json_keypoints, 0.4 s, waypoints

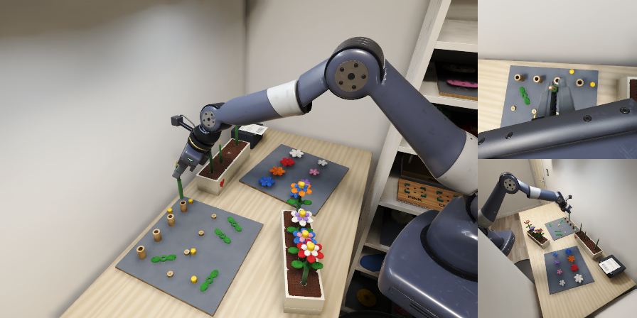R 710 320 210, 43 37 -83, 66 -75 0, 7. Base. Camera 86 654 733, 60 -56 -57, -68 -73 -1
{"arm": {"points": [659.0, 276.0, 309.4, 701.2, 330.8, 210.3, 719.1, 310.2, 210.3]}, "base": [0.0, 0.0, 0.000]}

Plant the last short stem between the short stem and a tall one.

{"arm": {"points": [687.4, 138.2, 305.5, 743.2, 177.5, 206.3, 752.4, 159.3, 206.4]}}
